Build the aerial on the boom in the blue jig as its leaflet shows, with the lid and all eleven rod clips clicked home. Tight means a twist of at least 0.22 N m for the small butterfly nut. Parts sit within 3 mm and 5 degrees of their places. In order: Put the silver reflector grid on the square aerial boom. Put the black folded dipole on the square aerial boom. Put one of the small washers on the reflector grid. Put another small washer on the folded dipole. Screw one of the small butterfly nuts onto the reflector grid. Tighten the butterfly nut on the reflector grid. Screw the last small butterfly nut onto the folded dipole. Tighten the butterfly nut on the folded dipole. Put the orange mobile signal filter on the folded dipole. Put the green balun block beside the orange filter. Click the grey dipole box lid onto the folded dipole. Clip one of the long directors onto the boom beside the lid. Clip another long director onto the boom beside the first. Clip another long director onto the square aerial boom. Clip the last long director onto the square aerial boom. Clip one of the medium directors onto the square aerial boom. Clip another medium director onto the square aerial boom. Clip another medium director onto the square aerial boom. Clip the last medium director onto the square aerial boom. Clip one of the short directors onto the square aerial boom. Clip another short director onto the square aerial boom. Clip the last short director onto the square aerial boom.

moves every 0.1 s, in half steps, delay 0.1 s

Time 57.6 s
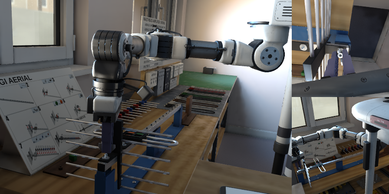C511 R479559407500600500497500400012e509502492

R500514500
R500512500
R501512502
R500512500
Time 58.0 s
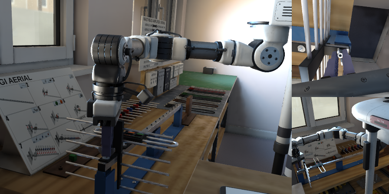C511 R479562407500600500497500400012e509504492

R500516500
R500500500
hold
hold
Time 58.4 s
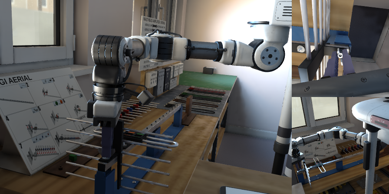C511 R479562407500600500497500400012e509504492

hold
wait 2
R501500502
R502500503
R504500505
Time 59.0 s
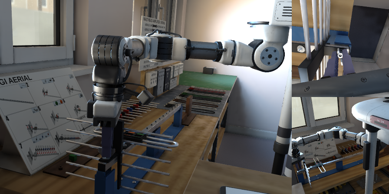C511 R480562407500600500497500400012e509504492

R502502503
R501504502
R500504500
R498506501
